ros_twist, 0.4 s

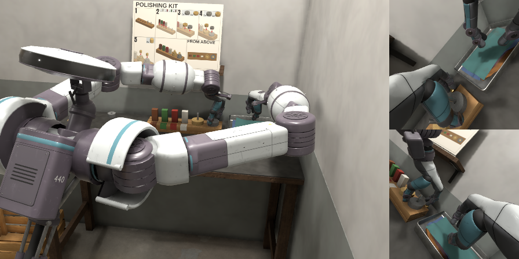R 972 -331 923, 32 20 -92, 72 58 38, 25, tips 21 35 153, 30 80 155, 5 81 154. L 949 -149 874, 1 18 -98, -100 4 -1, 70, tips 21 -12 153, 30 -102 155, 5 -103 154. Base. Camera -619 -655 1582, 84 33 -43, 37 -93 3

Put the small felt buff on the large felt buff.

right_twist: {linear: {x: 0.000, y: 0.000, z: 0.000}, angular: {x: 0.00, y: 0.00, z: 0.00}}
right_gripper: {position: 0.025}
right_thumb: {thumb_x: 0.000, thumb_y: 0.000, thumb_z: 0.000}
right_index: {index_x: 0.000, index_y: 0.000, index_z: 0.000}
right_middle: {middle_x: 0.000, middle_y: 0.000, middle_z: 0.000}
left_twist: {linear: {x: -0.014, y: -0.003, z: 0.113}, angular: {x: 0.01, y: 0.01, z: 0.00}}
left_gripper: {position: 0.070}
left_thumb: {thumb_x: 0.000, thumb_y: 0.000, thumb_z: 0.000}
left_index: {index_x: 0.000, index_y: 0.000, index_z: 0.000}
left_middle: {middle_x: 0.000, middle_y: 0.000, middle_z: 0.000}
cmd_vel: {linear: {x: 0.000, y: 0.000}, angular: {z: 0.000}}
